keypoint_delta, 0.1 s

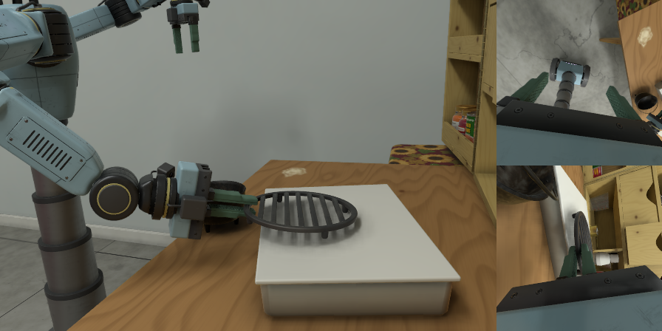R -16 243 623, 94 26 23, 25 -97 6, 10. L -182 -21 1260, 0 100 0, 53 0 -85, 110. Camera 1248, -2 27 96, 100 7 0

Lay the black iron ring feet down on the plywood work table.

R500493502500496498496515497 L500500500
